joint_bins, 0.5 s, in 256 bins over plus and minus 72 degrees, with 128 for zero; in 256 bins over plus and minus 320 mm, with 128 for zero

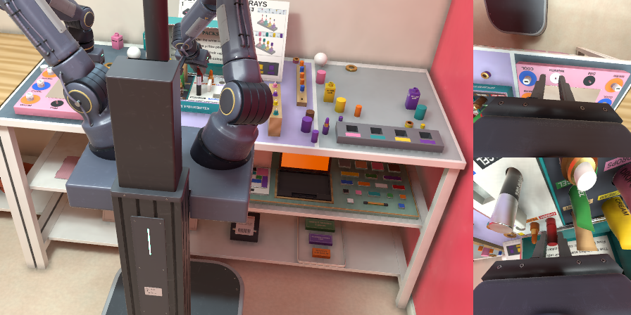R joints -32 56 -4 94 101 -39 -72, 569 -6 877, 57 -16 -81, 27 96 0, 20. L joints 76 14 67 128 -43 52 19, 313 310 927, 0 0 -100, 0 100 0, 26. Torso joints 512. Base. Camera -1074 -245 1749, 79 4 -61, 9 -100 5

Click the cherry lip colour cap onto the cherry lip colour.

128 129 127 128 127 129 129 1 128 128 128 128 128 128 128 60 128 128 128 128
